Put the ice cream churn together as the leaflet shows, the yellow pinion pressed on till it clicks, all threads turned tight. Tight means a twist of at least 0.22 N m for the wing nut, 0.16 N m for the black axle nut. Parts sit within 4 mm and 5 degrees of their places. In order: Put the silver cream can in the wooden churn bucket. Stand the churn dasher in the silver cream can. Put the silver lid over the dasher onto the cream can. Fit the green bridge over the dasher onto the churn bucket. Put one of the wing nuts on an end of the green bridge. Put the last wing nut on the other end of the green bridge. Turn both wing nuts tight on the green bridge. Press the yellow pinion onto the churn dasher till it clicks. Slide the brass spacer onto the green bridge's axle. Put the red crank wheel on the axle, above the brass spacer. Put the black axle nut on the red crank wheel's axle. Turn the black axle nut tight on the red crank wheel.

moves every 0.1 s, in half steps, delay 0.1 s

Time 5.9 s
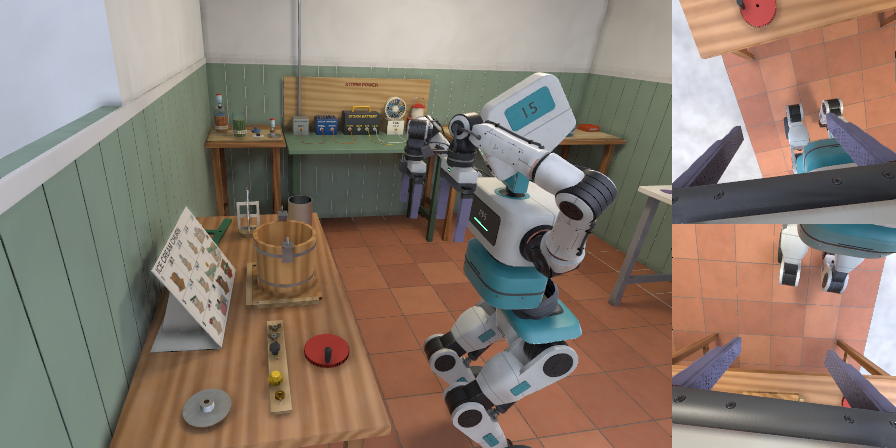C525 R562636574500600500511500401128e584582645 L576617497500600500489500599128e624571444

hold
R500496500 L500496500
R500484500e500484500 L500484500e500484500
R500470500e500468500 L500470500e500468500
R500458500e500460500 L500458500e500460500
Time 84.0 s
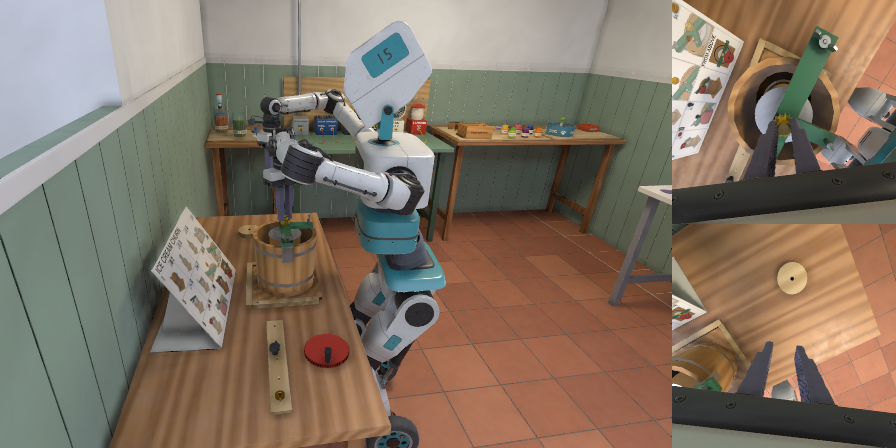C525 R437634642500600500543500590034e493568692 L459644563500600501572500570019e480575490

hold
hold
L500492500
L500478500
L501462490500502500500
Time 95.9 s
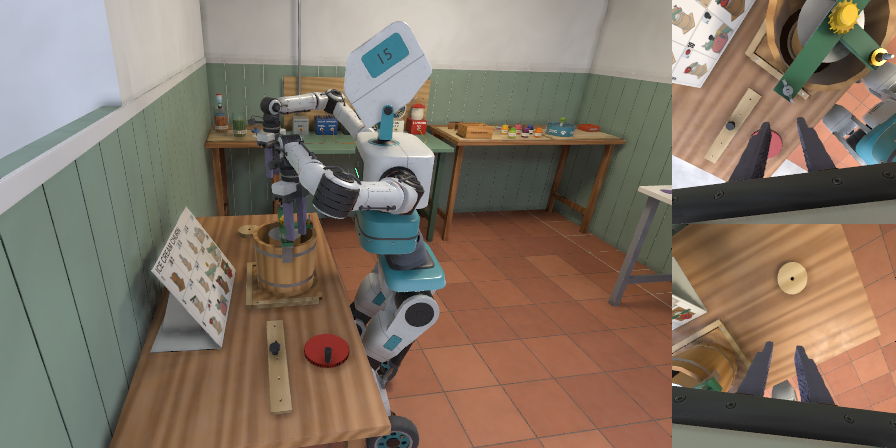C525 R437634642500600500543500590034e494568692 L474643518508600497552499586040e507585453

L526550405496474496500
L531552409496474496500
L535554414496474496500
L539556415497474494500
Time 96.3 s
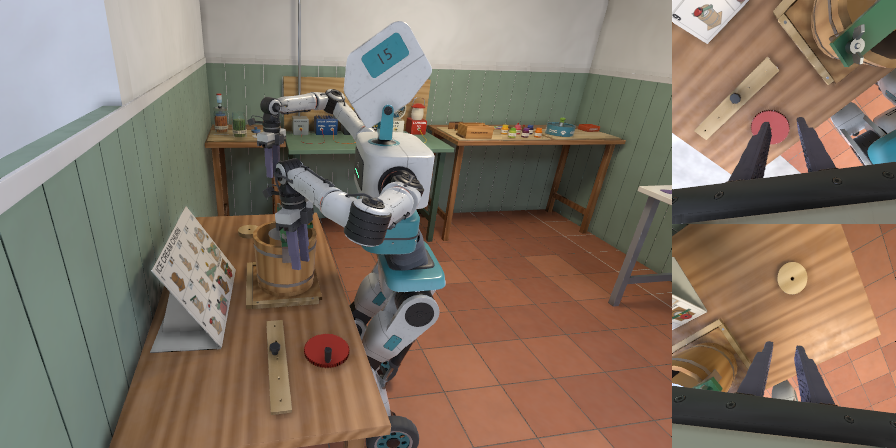C525 R437634642500600500543500590034e494568692 L480655497512599496533499594040e525595443

L543558419497474494500
L545562423499474496500
L546564428499474496500
L549568430497474494500
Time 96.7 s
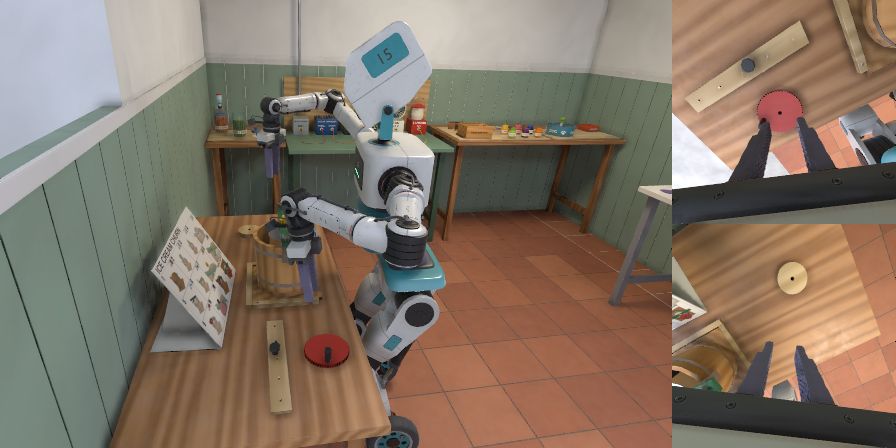C525 R437634642500600500543500590034e493568692 L488666482516599498516499599040e540600440

L545572438497476494500
L538576447499476496500
L528568463500480497500
L514550480499490499500
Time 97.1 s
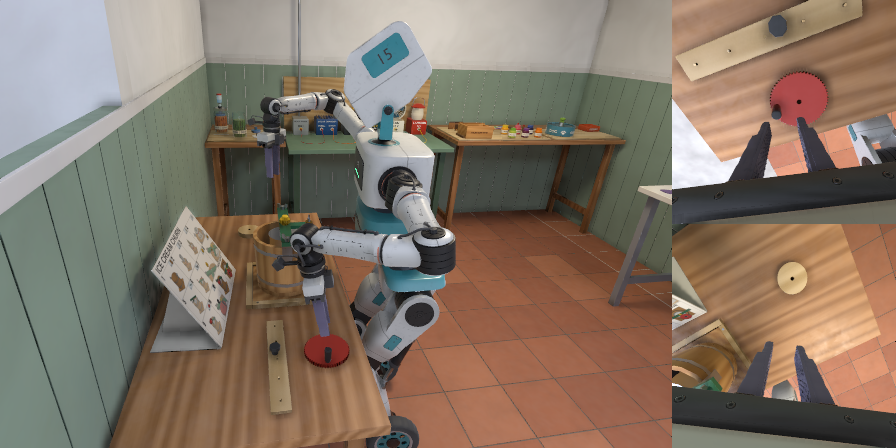C525 R437634642500600500543500590034e493568692 L498682468520598501497499600040e554603440

L504530493497496500500
hold
hold
hold
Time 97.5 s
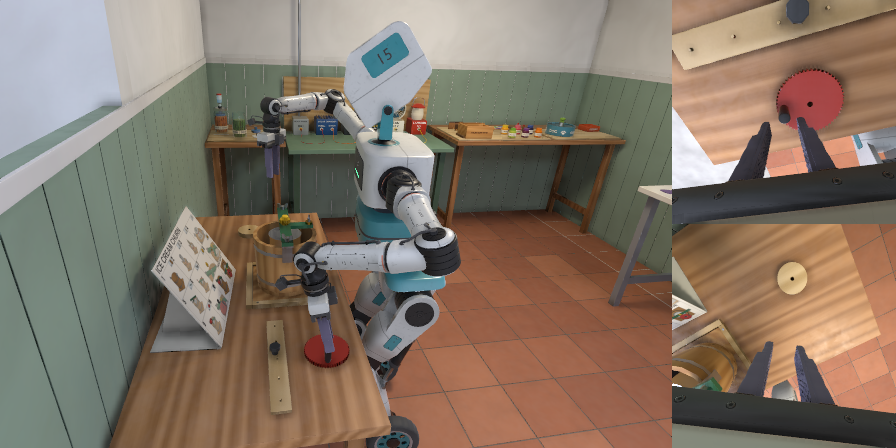C525 R437634642500600500543500590034e493568692 L500690465521598501491500600040e555603440

hold
L500512500
L500526503503500500500
L500542503
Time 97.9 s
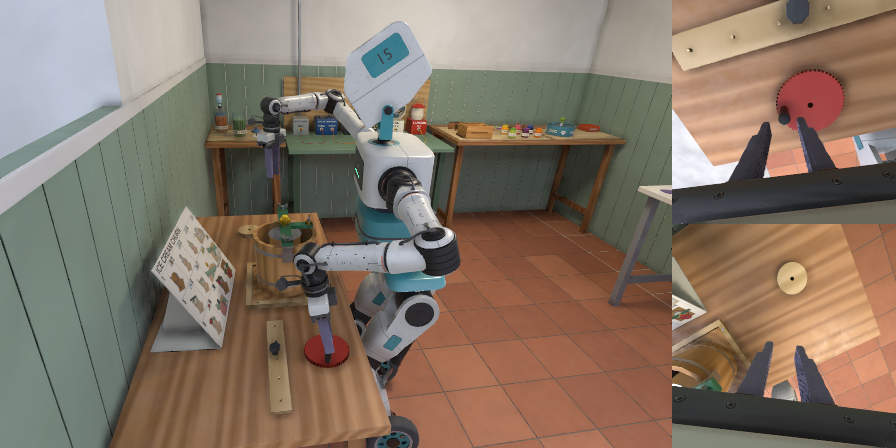C525 R437634642500600500543500590034e493568692 L500692465521598502491500600040e554603440

L500552503
L500546500
L500532500
L500516500
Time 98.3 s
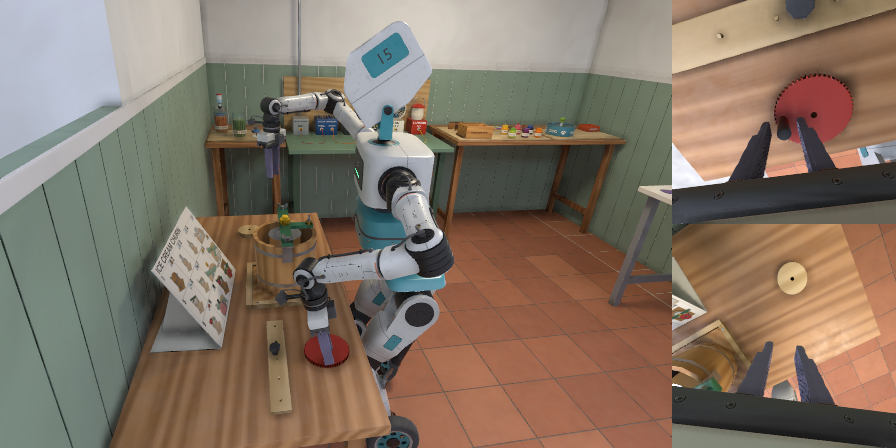C525 R437634642500600500543500590034e493568692 L500701466521598503492499600040e550604440

hold
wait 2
L500498500500500500460
hold
L500500500
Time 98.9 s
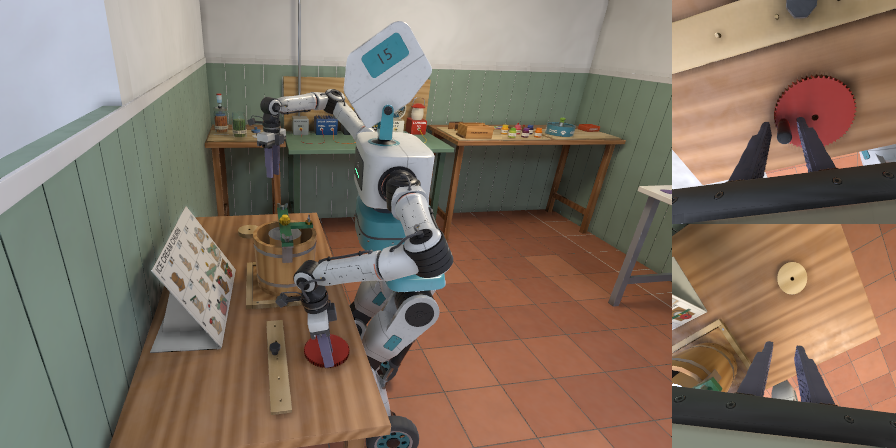C525 R437634642500600500543500590034e493568692 L500703466521598502492499600040e550604440

hold
hold
hold
hold
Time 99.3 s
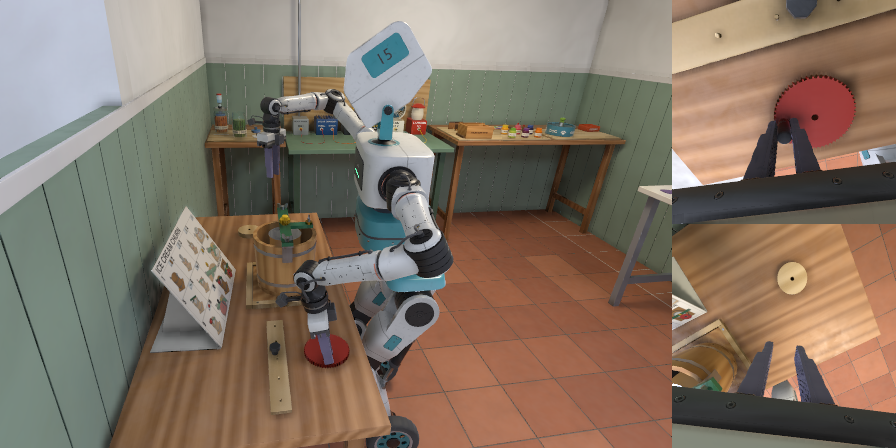C525 R437634642500600500543500590034e493568692 L500703466521598503492499600019e550604440

hold
L500492500
L500476500500502500500
L496454501500510500500
L492436503500520500500
L486428509500530500500
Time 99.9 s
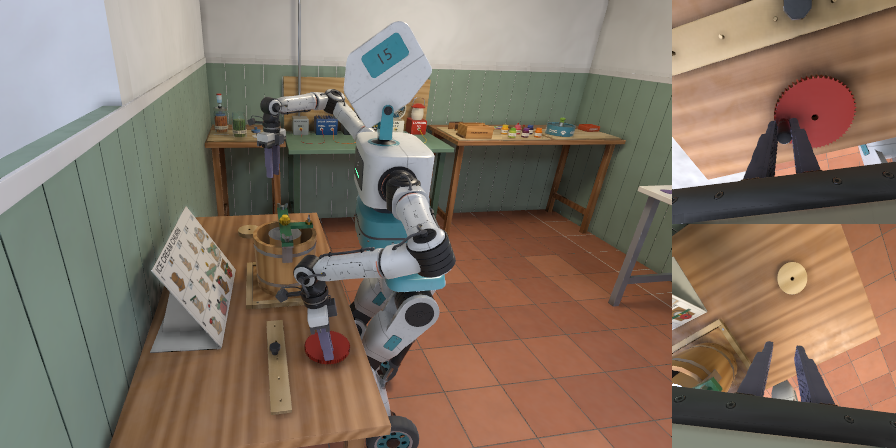C525 R437634642500600500543500590034e493568692 L500696466521598501497500600019e552603440

L480426511500534500500
L472430514501536499500
L466434517501538499500
L462436521500538500500
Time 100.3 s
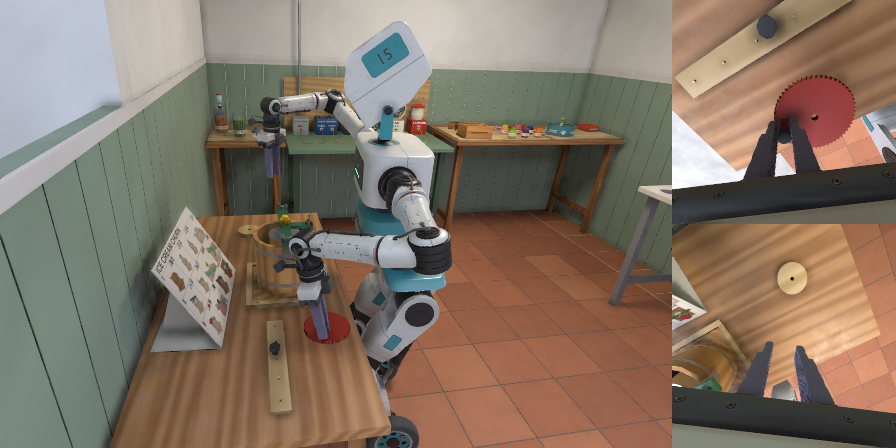C525 R437634642500600500543500590034e493568692 L495680468520598495524500597019e547603440

L456440524500536500500
L452444526500536500500
L449448529501538499500
L449450531503538500500e441480512
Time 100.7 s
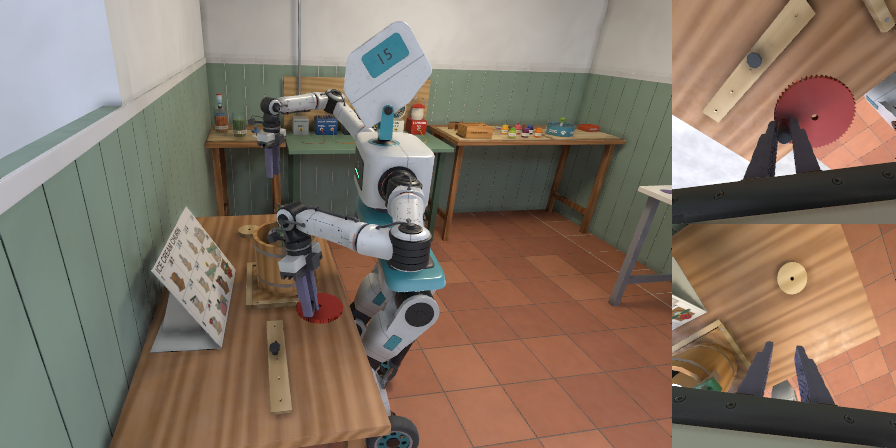C525 R437634642500600500543500590034e493568692 L485667474518598489551500586019e534601441

L448454533501536501500
L446456534500536500500
L446458537500538500500
L446458537500538500500
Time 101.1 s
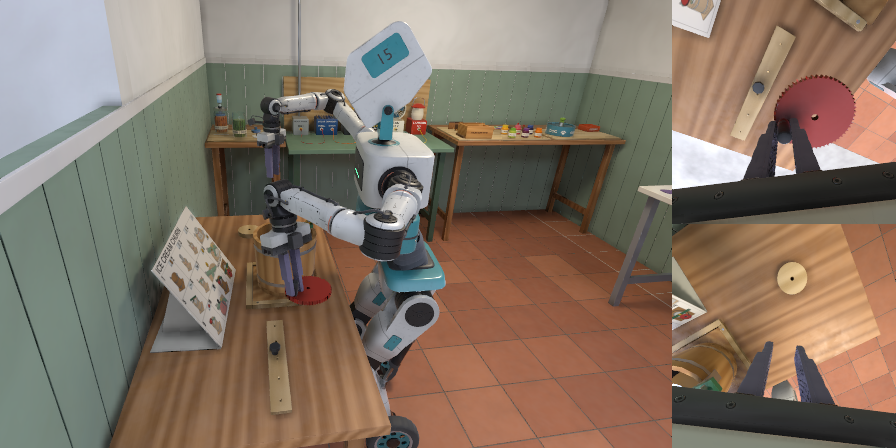C525 R437634642500600500543500590034e493568692 L475658480515598485571500571019e523597443

L446460540500536500500
L446462543500536500500
L448462544501538501500e449464534
L449462548501538501500e455454537
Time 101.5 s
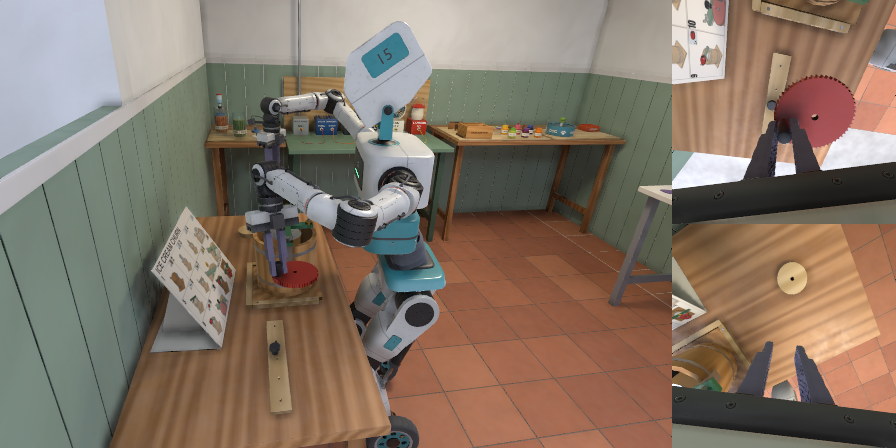C525 R437634642500600500543500590034e493568692 L463650489511598481588500548019e510593450

L452464551500538500500e456452541
L454466553500538500500e458458543
L456466555501536499500e459468544
L464470560501536499500e463468545
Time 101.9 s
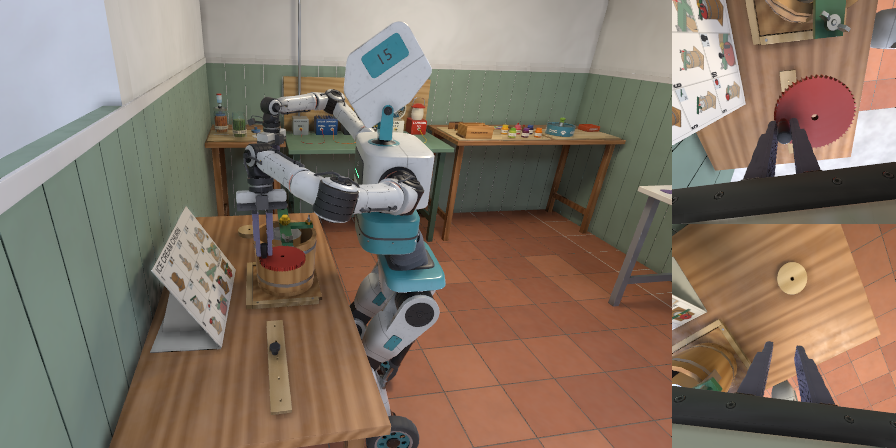C525 R437634642500600500543500590034e493568692 L451641501504598479599500517019e497581461

L466470562500538500500e468464547
L472470565500538500500e471468547
L479470569500538500500e472476545
L488472572500536500500e473482544
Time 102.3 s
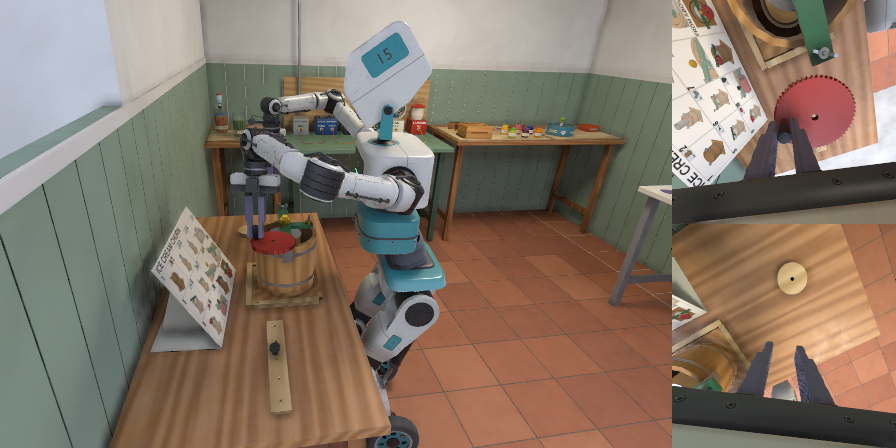C525 R437634642500600500543500590034e493568692 L444635513499598479600499491019e492576469

L495474574500536500500e478484543
L503478574500538500500e480486540
L512480573501538499500e483486537
L520484573501538499500e486486537
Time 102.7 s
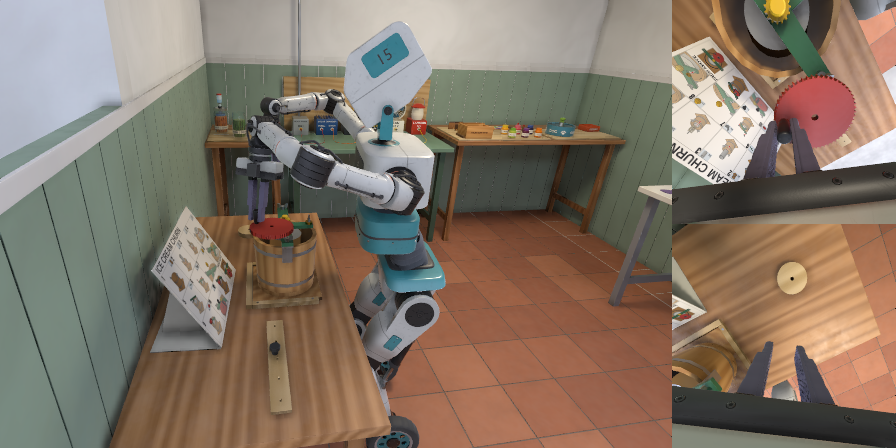C525 R437634642500600500543500590034e493568692 L443629532492598480591499460019e485571481

L527486572500538500500
L533488569500536500500
L537490568500536500500
L540492565500538497500
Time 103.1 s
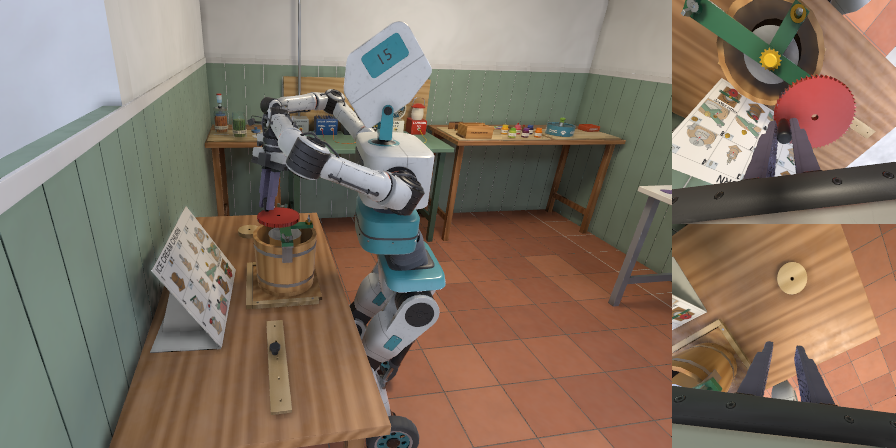C525 R437634642500600500543500590034e493568692 L449627547486598483576500436019e483569489

L543494562500538497500
L547496561500538500500e493488533
L550498561500536500500e495486534
L553500558499536499500e495490537
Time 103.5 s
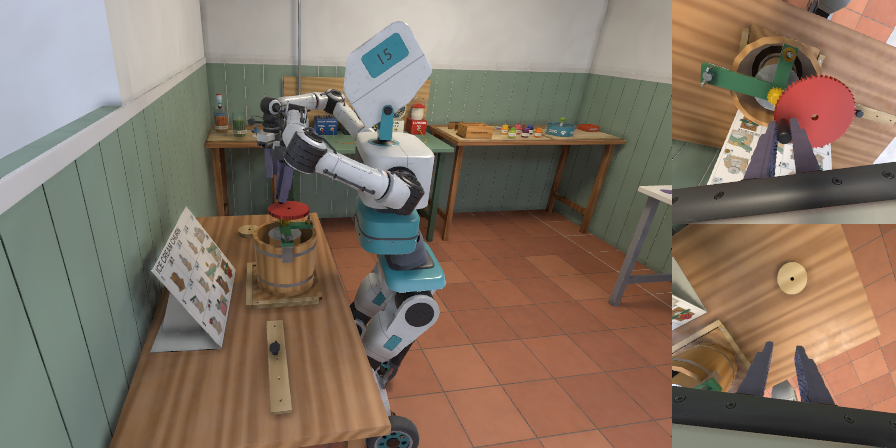C525 R437634642500600500543500590034e493568692 L458626560483598487557500418019e481568494

L553504558499538499500e492496537
L551508556501536499500e492498537
L551512551501534499500
L543516539499528499500
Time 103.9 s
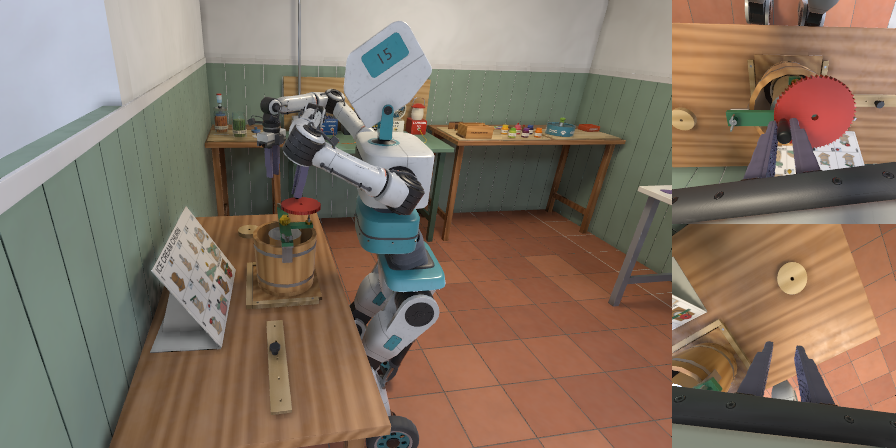C525 R437634642500600500543500590034e493568692 L471628574480598494529500404019e479566504

L527520527499518499500
L516516515
L506508506500502500500
hold
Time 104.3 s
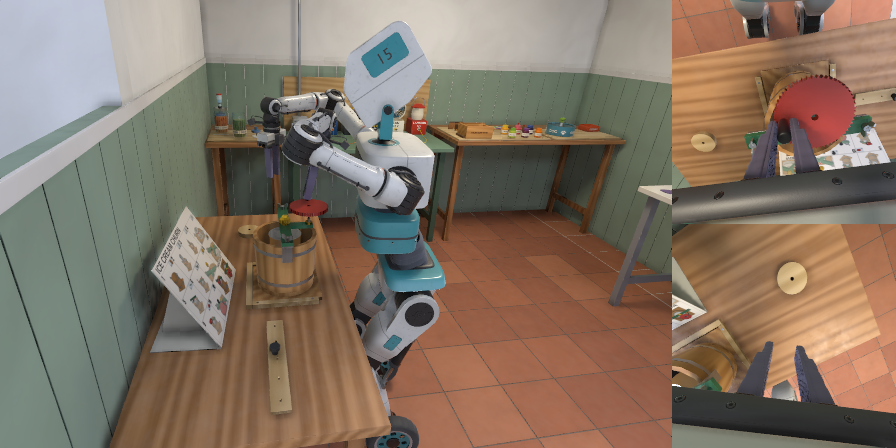C525 R437634642500600500543500590034e493568692 L476631579479598496518499402019e478567508

hold
hold
L500510497499500499500
L499524496497500497500
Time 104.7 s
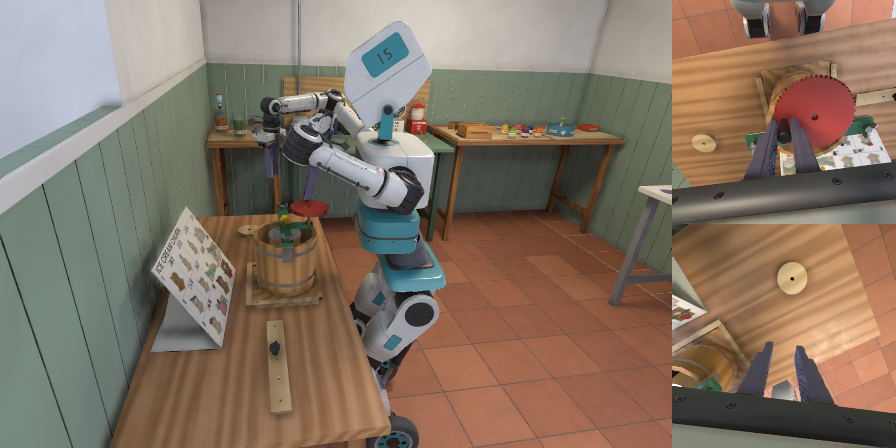C525 R437634642500600500543500590034e493568692 L476632579479598496517500402019e478568508

L499534496
L500534497
L501530499
L500526500
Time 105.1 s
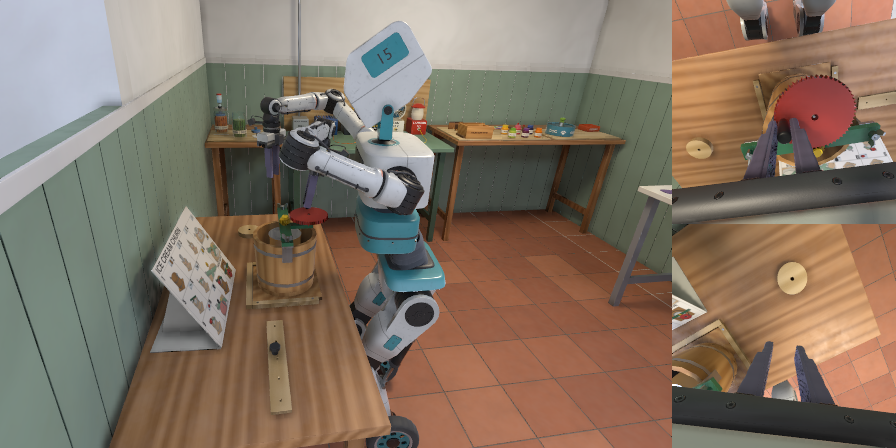C525 R437634642500600500543500590034e493568692 L476639579480598495517499402019e476571508

L501516499
hold
hold
L500500500500500500526
hold
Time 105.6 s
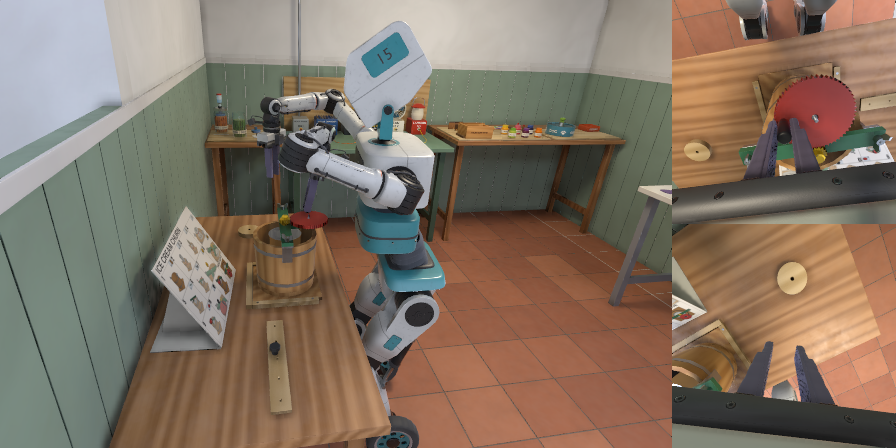C525 R437634642500600500543500590034e493568692 L476642579480598495517499402019e475573508

hold
hold
hold
hold
L500492500
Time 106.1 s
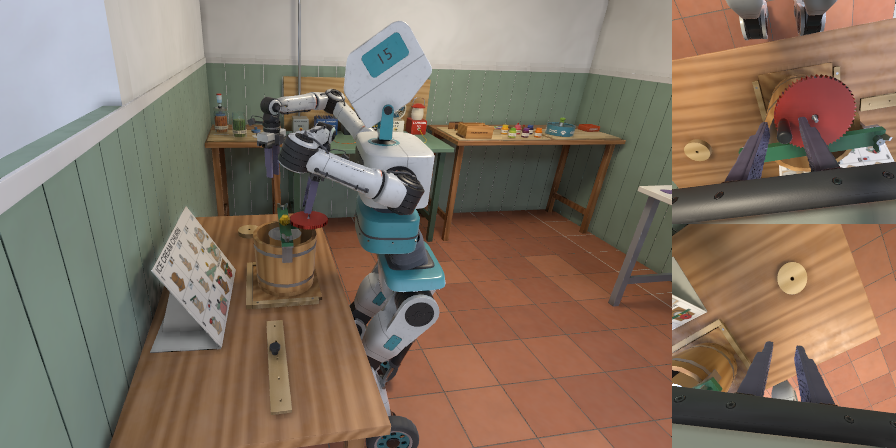C525 R437634642500600500543500590034e493568692 L476642579480598495517499402045e475573508

L500480500e508482500
L500462500e511476500
L500444497500498500500
L497444483500494500500
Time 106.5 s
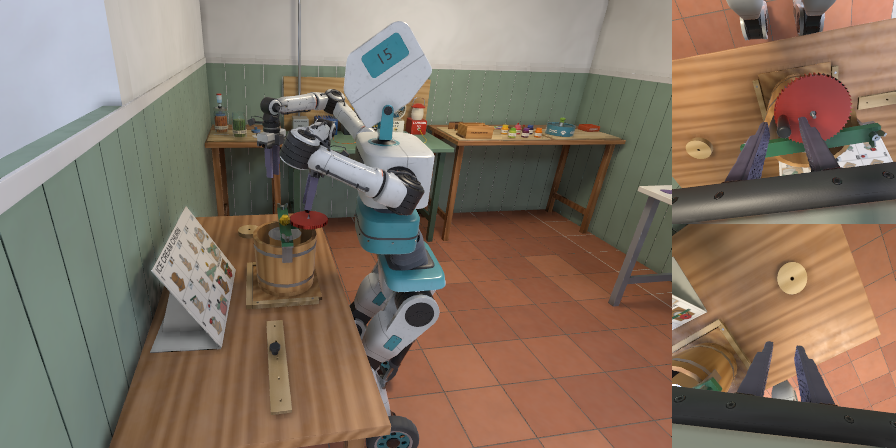C525 R437634642500600500543500590034e493568692 L476636579480598495517499402045e477569508

L494458458500486497500
L491476429500478497500
L490492408500470497500
L488506398501466496500e528512407
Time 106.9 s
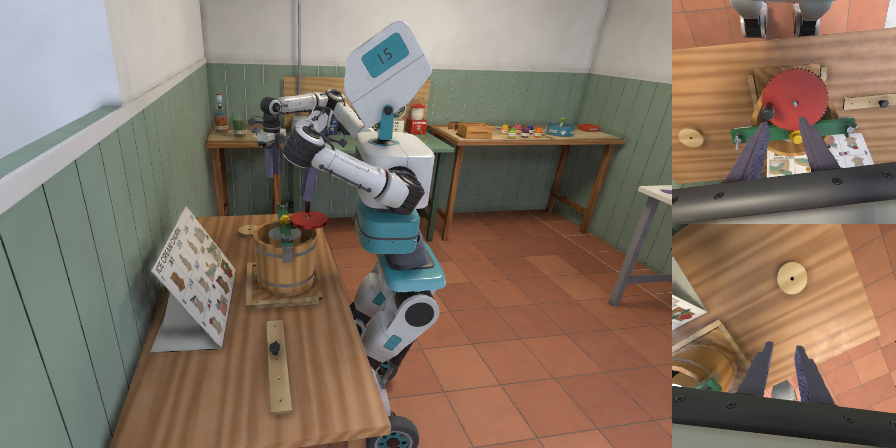C525 R437634642500600500543500590034e493568692 L474628567482598493530499405045e481568494

L488514395501464496500e533516404
L488518395501464496500e538524408
L490524397501466496500e542530415
L488528398501466496500
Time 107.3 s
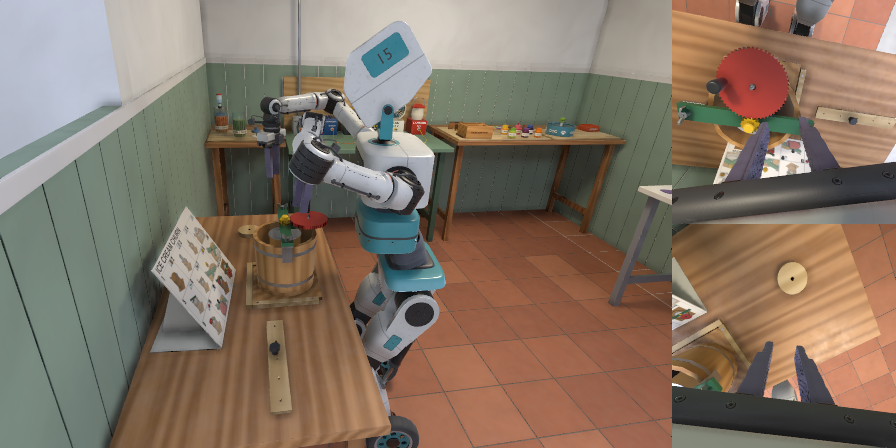C525 R437634642500600500543500590034e493568692 L472631547487599491552499414045e487571478

L488530401501464496500
L490534402501464496500
L488538404500466497500
L487542405501466499500
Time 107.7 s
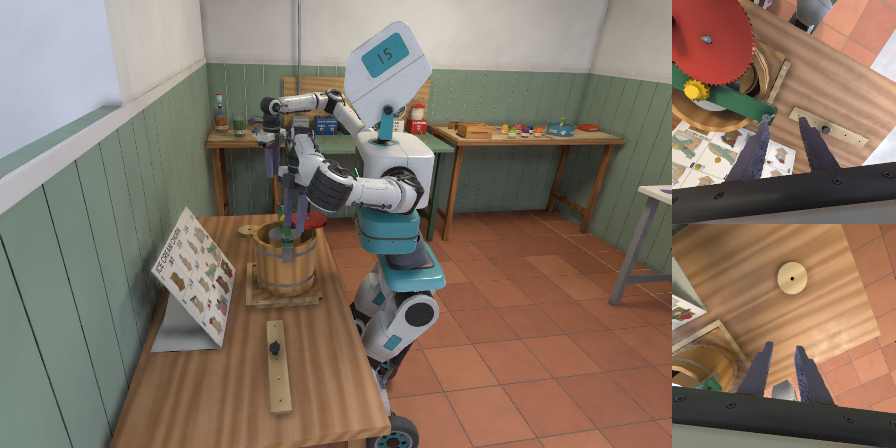C525 R437634642500600500543500590034e494568692 L470637525493599491573499431045e499580460

L488546407501466499500e565532449
L490548408501464499500
L490552414504464499500
L490558417504466499500
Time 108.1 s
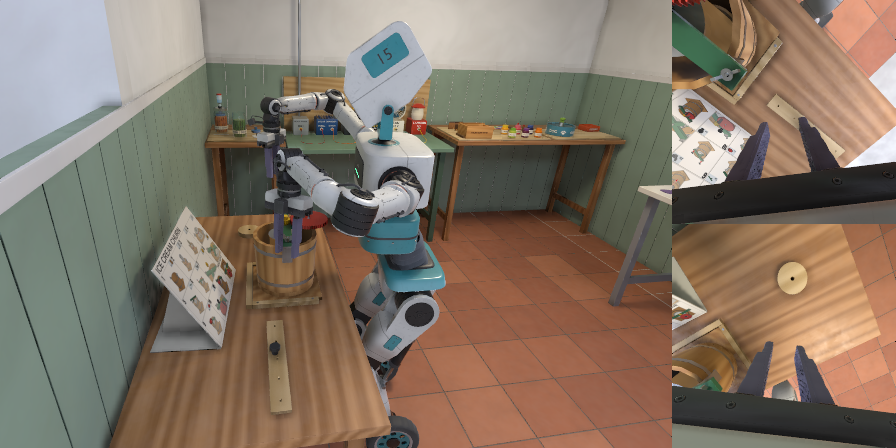C525 R437634642500600500543500590034e493568692 L467648504497600491588499453045e513589449

L490564417503466500500
L490568422503464500500
L491574429503466500500
L491580438503466500500
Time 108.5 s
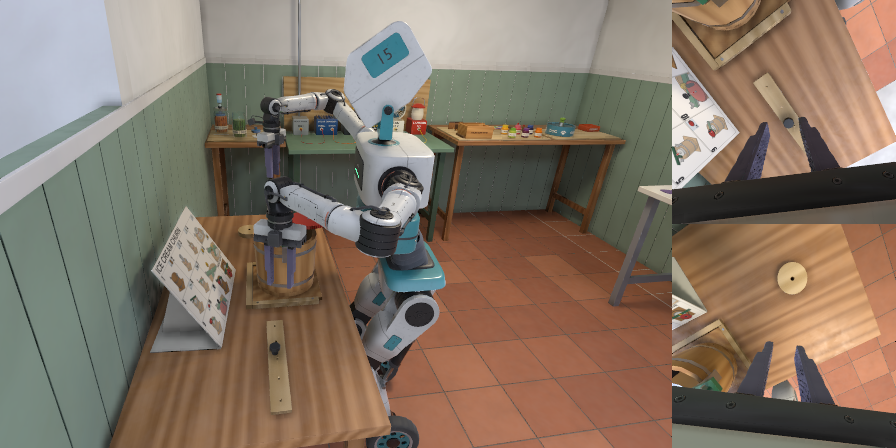C525 R437634642500600500543500590034e494568692 L465662486500600495598499479045e524597443

L493586445504464501500
L494588458503466503500
L496588470503468503500
L497576483501476501500e494510500
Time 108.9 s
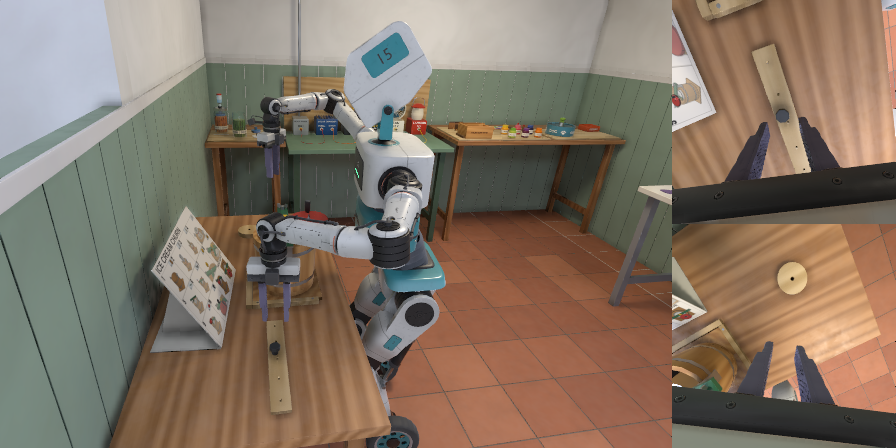C525 R437634642500600500543500590034e493568692 L464683473501600498600499508045e530603442

L500554492501486501500
L499526499
L500510500
L500502500
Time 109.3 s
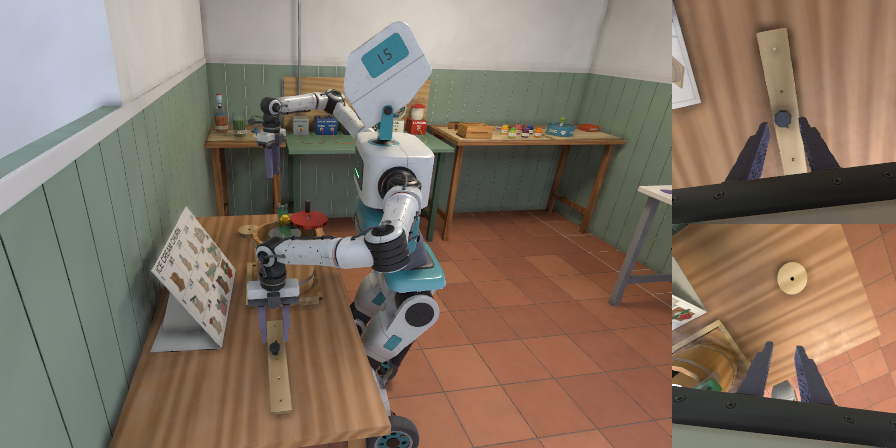C525 R437634642500600500543500590034e493568692 L463693471500600500598500518045e529604442

hold
hold
L499516504
L497532506
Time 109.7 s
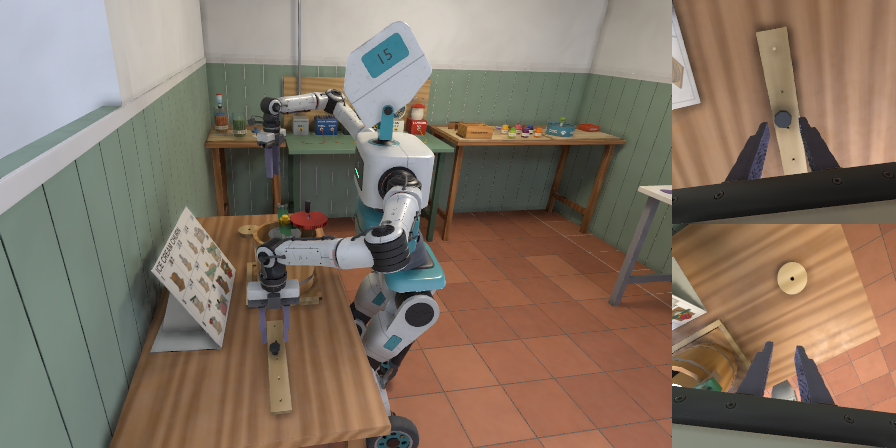C525 R437634642500600500543500590034e493568692 L463695472500600500598500517045e528604442

L499540504
L499536501
L500522500
hold
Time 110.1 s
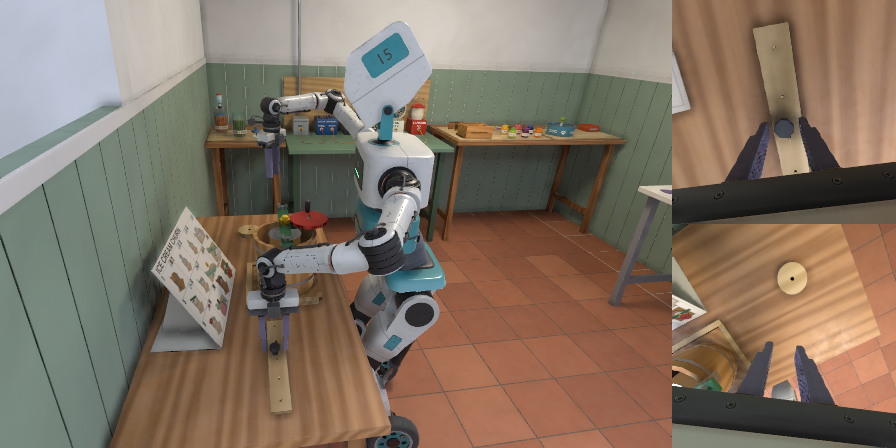C525 R437634642500600500543500590034e493568692 L463702472500600500598500517045e526606443

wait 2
L500498500500500500460
L500500500500500500460
L500500500500500500460
L500500500500500500461
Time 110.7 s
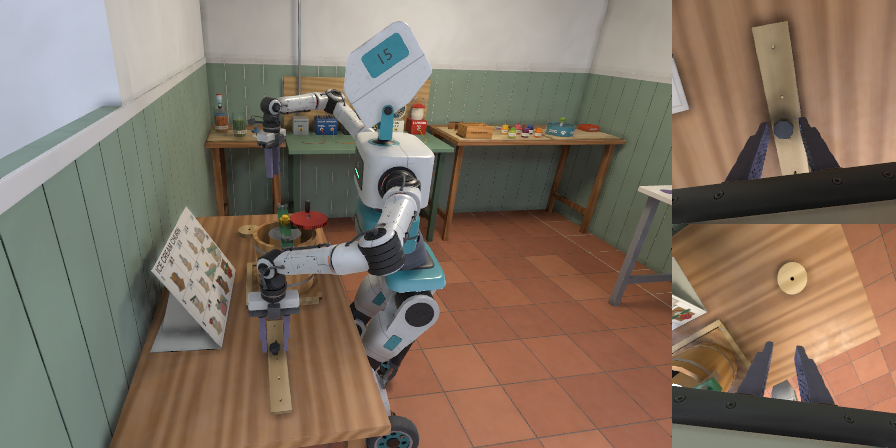C525 R437634642500600500543500590034e493568692 L463702472500600500598500517030e526606443

hold
hold
L500496500
L500484500
L500466500500496500500
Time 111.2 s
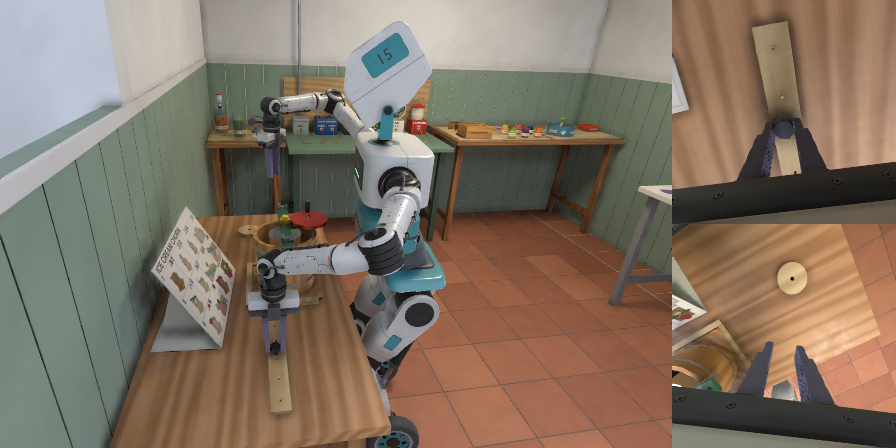C525 R437634642500600500543500590034e493568692 L463702472500600500598500517028e526606443

L500440503500488500500
L500416508501482499500
L503402517501476499500
L504400527500472500500
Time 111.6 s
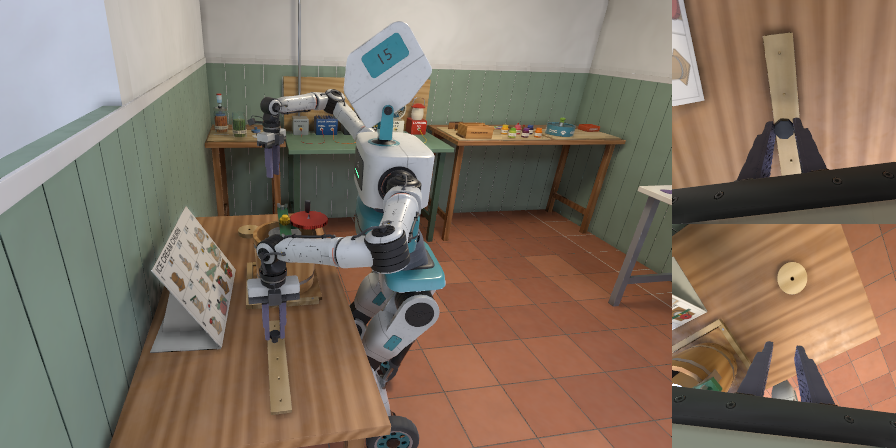C525 R437634642500600500543500590034e493568692 L463686473500600500596500528028e530603441

L506402537499470499500e494474503
L509404545500470497500e484472504
L509410557501470499500e475474509
L510416564501470499500
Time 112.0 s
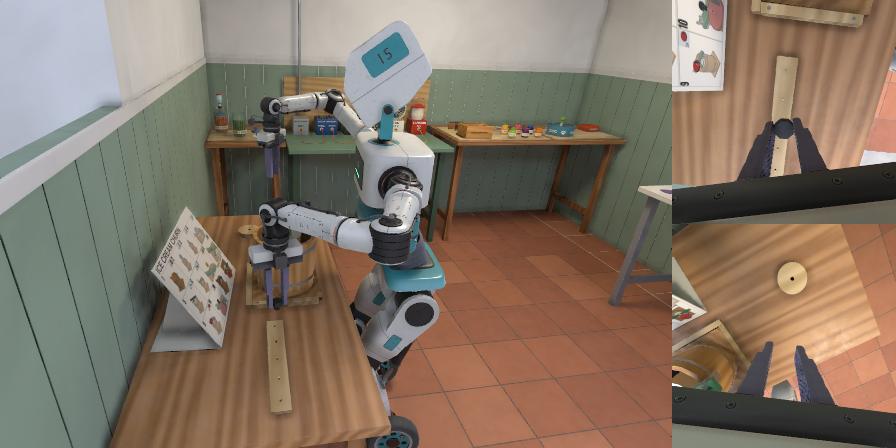C525 R437634642500600500543500590034e493568692 L465664482500600500587500549028e527597442

L513422572501470499500
L513430581501470499500
L513438586501470499500
L513442589501470499500e444458531
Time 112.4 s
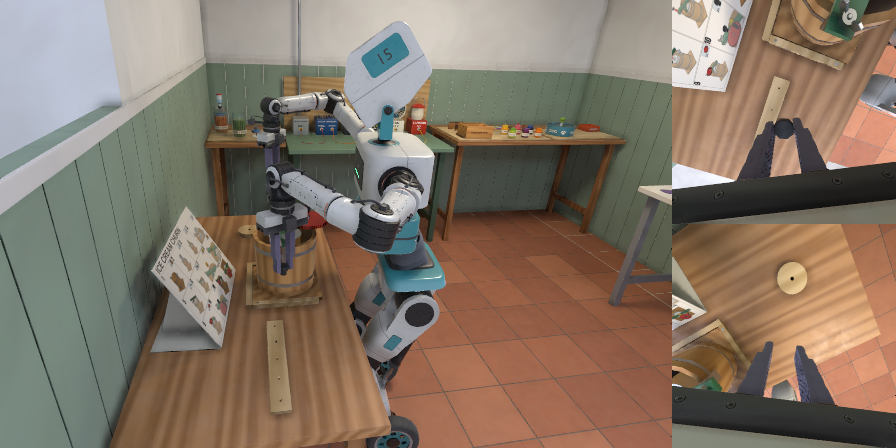C525 R437634642500600500543500590034e493568692 L467649496500600500576500565028e521593445

L516450592501468499500e442454538
L517456596501468499500e441454546
L516462600501470499500e441454551
L515464602500470500500
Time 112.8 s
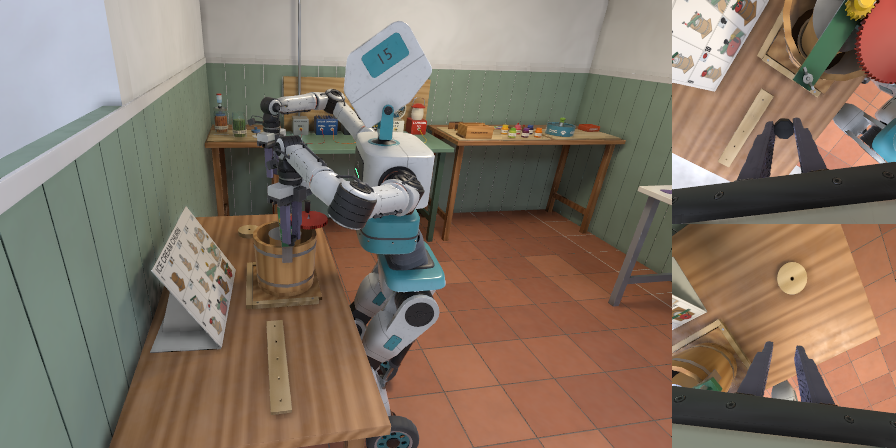C525 R437634642500600500543500590034e493568692 L471637519501600500556500583028e504580456

L516470603501470501500
L516478603503470500500
L516484603503468500500
L517488605503470500500e459456584
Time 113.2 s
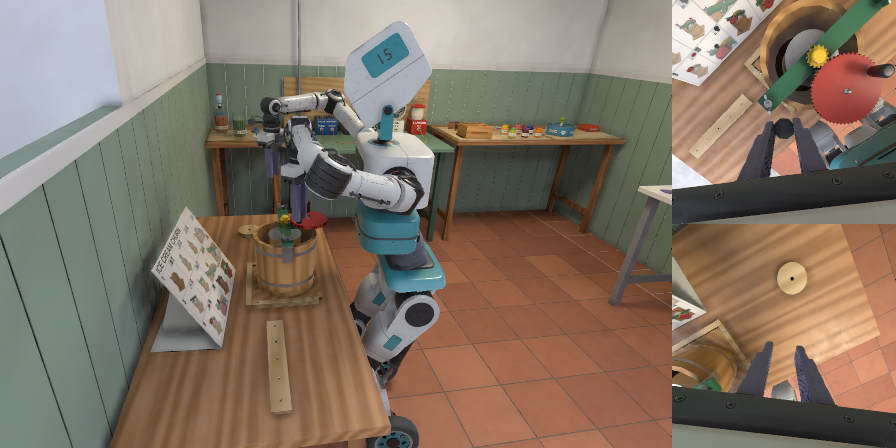C525 R437634642500600500543500590034e493568692 L475631542501600499536500593028e492570473

L517496602501472499500e466458585
L516504592501474499500
L510512566503482500500
L504514538501492501500
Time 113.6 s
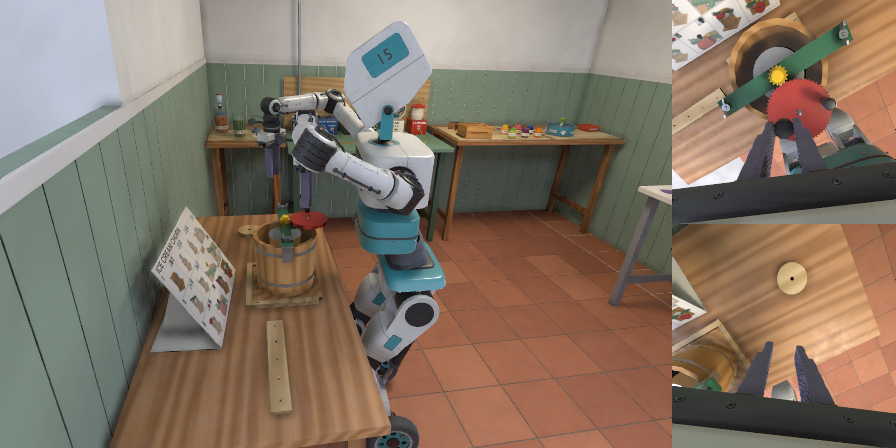C525 R437634643500600500543500590034e493568692 L478630563501600499516500599028e485563490

L500510514501496501500
L500504503
hold
hold
